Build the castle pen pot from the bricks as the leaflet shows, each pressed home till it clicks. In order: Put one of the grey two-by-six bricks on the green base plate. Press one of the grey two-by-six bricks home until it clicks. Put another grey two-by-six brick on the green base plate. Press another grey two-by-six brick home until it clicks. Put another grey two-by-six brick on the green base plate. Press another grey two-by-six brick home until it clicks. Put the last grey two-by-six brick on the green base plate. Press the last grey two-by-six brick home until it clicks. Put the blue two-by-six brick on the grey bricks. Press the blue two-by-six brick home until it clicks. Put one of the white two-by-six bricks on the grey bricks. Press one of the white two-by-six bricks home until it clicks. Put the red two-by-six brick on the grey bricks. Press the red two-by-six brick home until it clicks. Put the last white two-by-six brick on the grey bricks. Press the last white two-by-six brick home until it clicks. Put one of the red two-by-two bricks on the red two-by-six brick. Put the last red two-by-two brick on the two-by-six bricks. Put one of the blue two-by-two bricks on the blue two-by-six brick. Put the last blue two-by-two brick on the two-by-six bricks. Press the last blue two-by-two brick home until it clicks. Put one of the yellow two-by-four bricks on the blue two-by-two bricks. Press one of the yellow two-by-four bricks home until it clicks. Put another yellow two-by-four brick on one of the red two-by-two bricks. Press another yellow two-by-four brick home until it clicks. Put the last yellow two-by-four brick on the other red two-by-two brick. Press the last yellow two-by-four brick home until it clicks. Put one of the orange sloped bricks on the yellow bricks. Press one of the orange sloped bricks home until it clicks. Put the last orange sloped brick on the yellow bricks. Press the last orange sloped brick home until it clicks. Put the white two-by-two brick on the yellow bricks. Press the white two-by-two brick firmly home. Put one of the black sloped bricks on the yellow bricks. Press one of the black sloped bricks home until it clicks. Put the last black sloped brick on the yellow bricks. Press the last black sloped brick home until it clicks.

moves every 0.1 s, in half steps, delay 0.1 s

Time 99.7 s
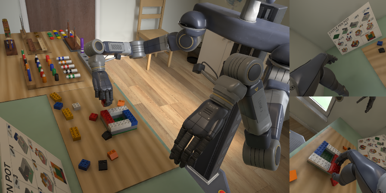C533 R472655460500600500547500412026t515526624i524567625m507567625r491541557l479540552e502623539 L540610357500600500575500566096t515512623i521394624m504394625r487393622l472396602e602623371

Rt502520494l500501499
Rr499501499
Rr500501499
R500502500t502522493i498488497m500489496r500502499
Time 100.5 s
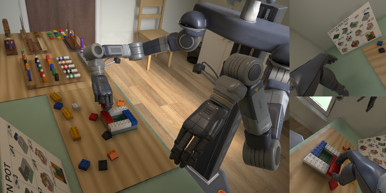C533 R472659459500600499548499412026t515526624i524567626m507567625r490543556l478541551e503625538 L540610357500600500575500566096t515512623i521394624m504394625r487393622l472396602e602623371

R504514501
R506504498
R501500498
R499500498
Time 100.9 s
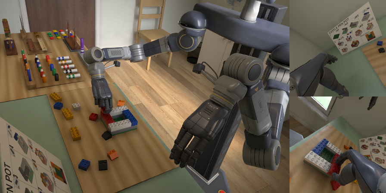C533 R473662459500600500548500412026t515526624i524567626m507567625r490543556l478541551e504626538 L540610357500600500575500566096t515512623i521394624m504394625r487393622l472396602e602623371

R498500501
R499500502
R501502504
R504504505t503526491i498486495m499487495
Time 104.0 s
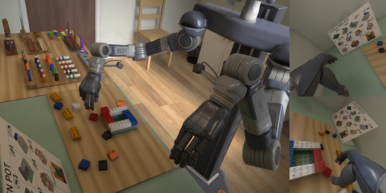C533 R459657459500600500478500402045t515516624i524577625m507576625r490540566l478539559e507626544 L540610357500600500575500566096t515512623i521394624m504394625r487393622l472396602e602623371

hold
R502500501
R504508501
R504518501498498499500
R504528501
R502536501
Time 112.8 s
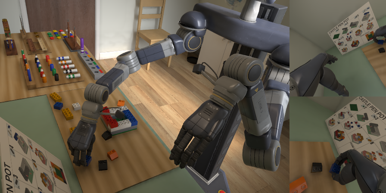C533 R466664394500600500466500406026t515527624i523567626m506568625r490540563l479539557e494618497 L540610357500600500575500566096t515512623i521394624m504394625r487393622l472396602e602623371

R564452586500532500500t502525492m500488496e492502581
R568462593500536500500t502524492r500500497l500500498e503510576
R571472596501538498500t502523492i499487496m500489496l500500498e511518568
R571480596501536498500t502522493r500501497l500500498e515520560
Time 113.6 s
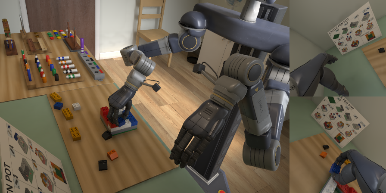C533 R495652434499600499423498437026t515526624i524567626m506568625r490541557l479541552e499625526 L540610357500600500575500566096t515512623i521394624m504394625r487393622l472396602e602623371

R554514572502526499500m500491497r499501499
R537520550504520499500t502519495r499501499
R522516527i498490497r500501499
R508506508502502499500r500501499
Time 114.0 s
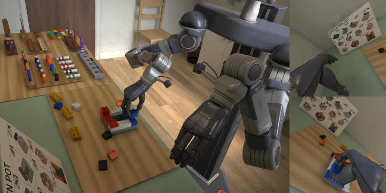C533 R505655448500600499412499452026t515526625i524567626m506568625r490542556l478542551e504631531 L540610357500600500575500566096t515512623i521394624m504394625r487393622l472396602e602623371

hold
hold
R501514502500502500500
R501528504e510504514
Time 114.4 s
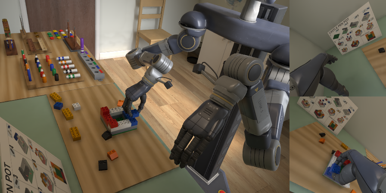C533 R505656449500600500412500453026t515526625i523567626m506567625r490543556l478542551e504631532 L540610357500600500575500566096t515512623i521394624m504394625r487393622l472396602e602623371

R503530503e510504514
R504526501e509506510
R502516499e505506503
R498504499e500502500
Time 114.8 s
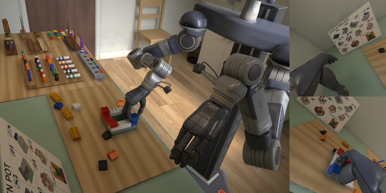C533 R506662449500600500412500453026t515526625i523567625m506567625r490543556l478542551e506632534 L540610357500600500575500566096t515512623i521394624m504394625r487393622l472396602e602623371

R498500501t503520495e498500501
R499500504e501498504
R502500506e502500506
R505502505e501500502
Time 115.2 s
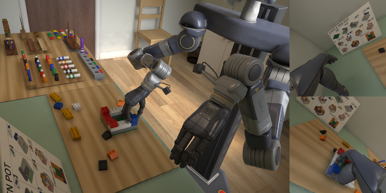C533 R505662449500600500412500453026t516526625i523567625m506567625r490543556l478542551e506632535 L540610357500600500575500566096t515512623i521394624m504394625r487393622l472396602e602623371

R506502500
R506504498t503523493i499487497m500489496
R504508499t504533487i498481494m499484493r500500501
R502514499499500498500t505535486m499483493
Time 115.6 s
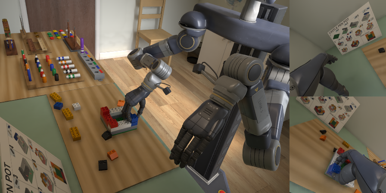C533 R505662449499600500412499453026t515526625i524567626m506568625r490543556l478542551e506632534 L540610357500600500575500566096t515512623i521394624m504394625r487393622l472396602e602623370

R502518499t505535485r500501500
R502518501i498481493
R502516499
Rt504535486i498481494
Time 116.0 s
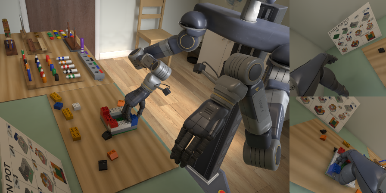C533 R505664449499600499412499453025t515527624i524567625m506567625r490543556l478542551e507633535 L541609357500600500575500566096t515512623i521394624m504394625r487393622l472396602e602623371

hold
hold
R504512499t502519495i498491498m500492498
R504508501t501500500i499500500m500499500
R504506501t500498500i500501500m500501500
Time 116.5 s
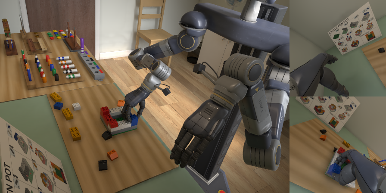C533 R505663449500600499411499454027t515526624i524567625m506568625r490543556l478542551e507633535 L540610357500600500575500566096t515512623i521394624m504394625r487393622l472396602e602623371

R504502501t500497500i501502500m500502500
R504498501t500497500i501503500m500503500
R501492502t500492500i500508500m500508500r500499502l500499501
R489470505500504500500t500493500i500510500m500508500r500498506l501497503
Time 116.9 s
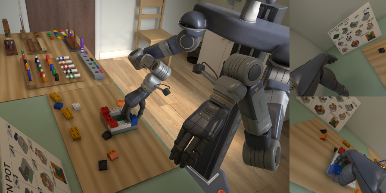C533 R505663449500600499412500453036t515521624i524572625m506572625r490543556l478541551e507633535 L540610357500600500575500566096t515512623i521394624m504394625r487393622l472396602e602623370

R469450509500508500500t500496500i499506500m500505500r500499504l501498505
R437458518500514500500i500501500r500497504e488476510
R408476526500520500500i500499500r500498504l500500502e494476524
R395488532500524500500r500499505l500500502e499482525
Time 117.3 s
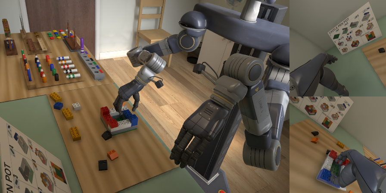C533 R492655453500600500407500463045t515517624i524577625m506577625r490540563l479539556e505629537 L540610357500600500575500566096t515512623i521394624m504394625r487393622l472396602e602623370

R393494532500524500500e501486516
R393498532501524502500l500500502e497486511
R392502531501524502500e493486504
R392504531501524502500l500500502e491486496
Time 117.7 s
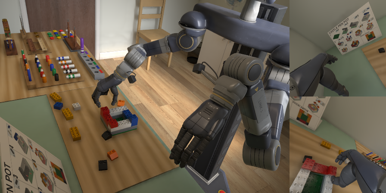C533 R467655459501600500402501481045t515517624i524577625m506577625r490540566l478539558e504625540 L540610357500600500575500566096t515512623i521394624m504394625r487393622l472396602e602623370

R394506530500524500500e487486491
R395510532500526500500e484486486
R395512532501524502500e481486478
R394514530501524502500e480484472
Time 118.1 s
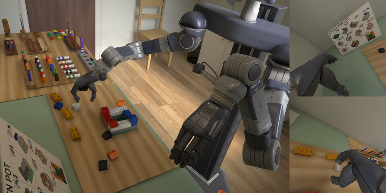C533 R443657466501600500400501500045t515517624i524577625m506577625r490540566l478539559e501622537 L540610357500600500575500566096t515512623i521394624m504394625r487393622l472396602e602623370

R396518529501524502500e476482467
R402526528501522502500
R411530525501520502500
R437534518501516502500
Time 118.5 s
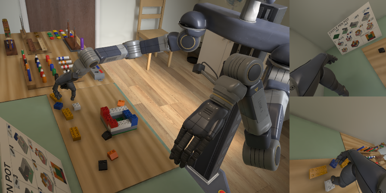C533 R421662473502600500401502517045t515517624i524577625m506577625r490540566l478539559e496619530 L540610357500600500575500566096t515512623i521394624m504394625r487393622l472396602e602623370

R463534510501510504500
R485522504
R498506501
hold
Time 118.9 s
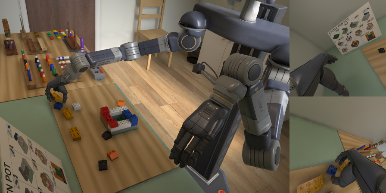C533 R415667474501600500402501521045t515517624i524577625m506577625r490540566l478539559e496620527 L540610357500600500575500566096t515512623i521394624m504394625r487393622l472396602e602623370

R504498499500500500500
hold
R502500499
R502508499
R502516501501498502500
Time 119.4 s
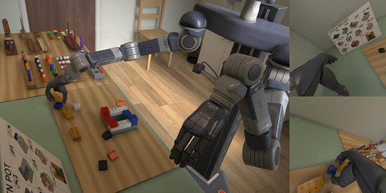C533 R415668474501600500402501521045t515517624i524577625m506577625r490540566l478539559e496620526 L540610357500600500575500566096t515512623i521394624m504394625r487393622l472396602e602623370

R502522501
R502522499t500504500i500496500m500496500
R502518499t500505500i500495500
R502510499t500509500i500491500m500492500
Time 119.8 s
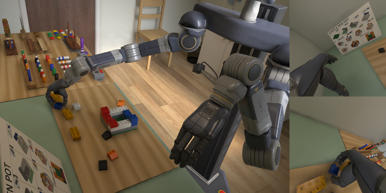C533 R415673474500600500402500520041t515518624i524575625m506575625r490540566l478539559e497622526 L540610357500600500575500566096t515512623i521394624m504394625r487393622l472396602e602623370

R502504501t500503500i500499500m500499500
R502500501t501513497i499494498m500494498r500500498l501500499e496494499
Rt500504500i500495500m501496500r499500500l501500500
R502490501t500498500i500501500
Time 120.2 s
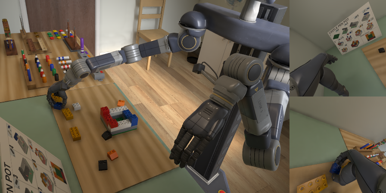C533 R415674474500600500402500520028t515526624i524569625m506570624r490540565l479539559e497622526 L540610357500600500575500566096t515512623i521394624m504394625r487393622l472396602e602623370

R512466499500498500500t501509498i499496499m500497499r500500499
R525442499500494500500t502525492i498491497m499492496r501500497l500500498
R560442498500486500500t504535486i498485495m499487494
R593452497500478500500t503532488r500500497l501500497e527506557
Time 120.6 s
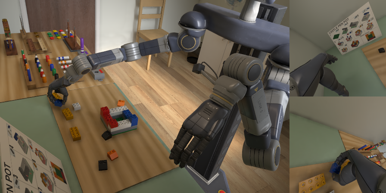C533 R419666474500600500401500517026t515528624i523569625m506569624r490540564l479539558e498621532 L540610357500600500575500566096t515512623i521394624m504394625r487393622l472396602e602623370

R607462495500472500500t503531488i498482495m499484494r500500497e531510560
R610468494499470498500r500500497l501501498e533514551
R612472493499472498500r500500497l500500498e533514545
R612472493499472498500e534512540
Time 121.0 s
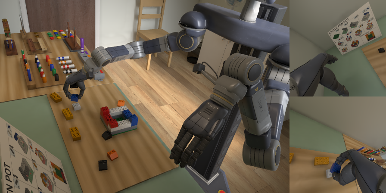C533 R442658473499600500400499496025t515528624i523568625m505568624r490540561l479540555e506624544 L540610357500600500575500566096t515512623i521394624m504394625r487393622l472396602e602623370

R612476493499470498500t503530488i499484495m500486495r500501497l500500498e533510536
R613480495499470498500t503529489i499485496m500487495l500501498e532508532
R615482494501470498500t502528490e531510529
R612486493502470499500t502527490i499486496m500487495r499501499l500501499e527508523
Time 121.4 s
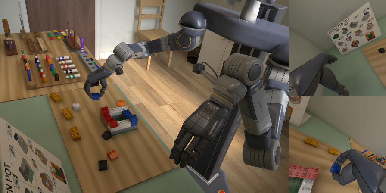C533 R467653472500600500403500475026t515528624i523568625m505568625r491541558l479540553e513626552 L540610357500600500575500566096t515512623i521394624m504394625r487393622l472396602e602623371

R609494494499472498500m500488495l500501499e529508521
R602502494499474498500t502526491m500488496r499501499e528510519
R577512495499480498500i499487496r500501499l500501499
R549520497499488498500t502525491r500502499
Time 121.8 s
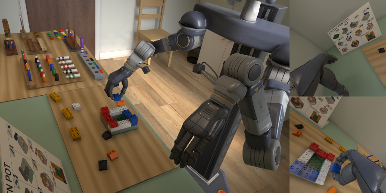C533 R489652470499600500410500456026t515528624i524568625m506569625r490542557l478541552e520628557 L540610357500600500575500566096t515512623i521394624m504394625r487393622l472396602e602623371

R525516499500494500500
hold
hold
hold
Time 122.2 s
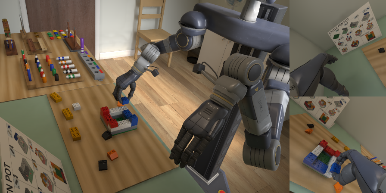C533 R493655470500600500412500452026t515528624i524568625m506569625r490543556l478542551e522630557 L540610357500600500575500566096t515512623i521394624m504394625r487393622l472396602e602623371

R506516500499502498500
R509532502498504501500
R509532502498504501500
R506526500500502500500
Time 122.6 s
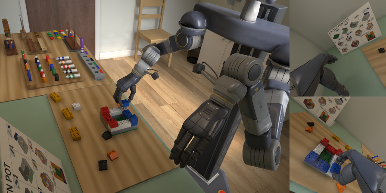C533 R495660470500600499411500454026t515528624i524568625m506569625r490543556l478542551e526632558 L540610357500600500575500566096t515512623i521394624m504394625r487393622l472396602e602623371

R502516499
R499504498
R498500501
R499500502
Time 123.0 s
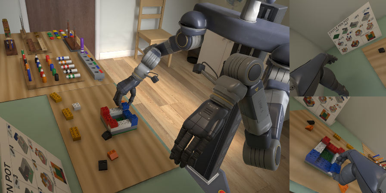C533 R494663470500600499411500454026t515528624i524568625m506569625r490543556l478542551e527633558 L540610357500600500575500566096t515512623i521394624m504394625r487393622l472396602e602623371

R502500506
R505500505
hold
R504504499t503529489i498485496m499486494
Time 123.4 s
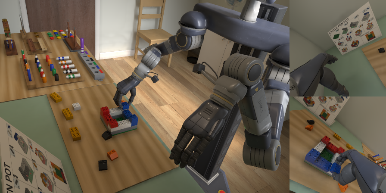C533 R495663471500600499411500454026t515528624i524568625m506569625r490543556l478542551e527633559 L540610357500600500575500566096t515512623i521394624m504394625r487393622l472396602e602623371

R501508498t504531488i498484496m499485494
R501514498t504532487i498484495
R500518500
R500522500
